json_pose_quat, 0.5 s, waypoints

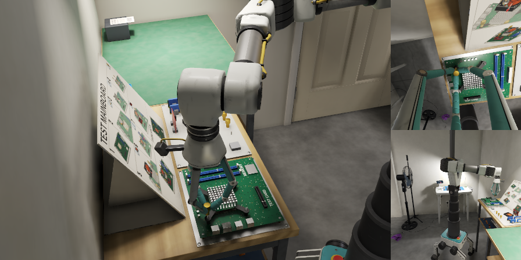R 423 301 69, 0 0 -100, -10 -100 0, 11, tips 0 -11 199, 11 6 199, -10 6 199. Camera 211 796 681, 33 -73 -60, -92 -38 -6
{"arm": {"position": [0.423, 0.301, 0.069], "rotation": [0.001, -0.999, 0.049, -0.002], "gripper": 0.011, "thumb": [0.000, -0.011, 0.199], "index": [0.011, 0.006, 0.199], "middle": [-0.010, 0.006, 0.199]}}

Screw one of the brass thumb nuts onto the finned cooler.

{"arm": {"position": [0.422, 0.302, 0.060], "gripper": 0.000, "thumb": [0.000, 0.000, 0.195], "index": [-0.004, -0.002, 0.193], "middle": [0.004, -0.002, 0.193]}}
